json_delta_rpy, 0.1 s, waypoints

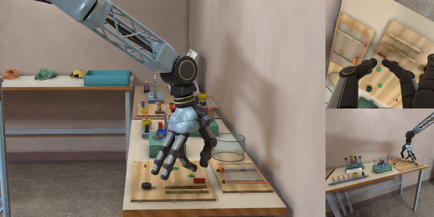R 505 -461 62, 21 -6 -98, -97 -16 -20, 12, tips 0 -19 175, 30 124 158, 0 16 178, -30 124 158. Camera 5 -1648 484, 31 93 -20, 95 -31 0

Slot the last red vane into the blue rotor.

{"arm": {"position": {"x": 3.2, "y": -2.3, "z": 1.7}, "rotation": {"roll": -2.0, "pitch": 2.6, "yaw": 14.5}, "grip": 0.10, "thumb": {"thumb_x": 0.0, "thumb_y": -1.5, "thumb_z": 0.8}, "index": {"index_x": 0.0, "index_y": 0.8, "index_z": -0.7}, "middle": {"middle_x": 0.0, "middle_y": 1.9, "middle_z": 0.9}, "ring": {"ring_x": 0.0, "ring_y": 1.3, "ring_z": -0.1}}}
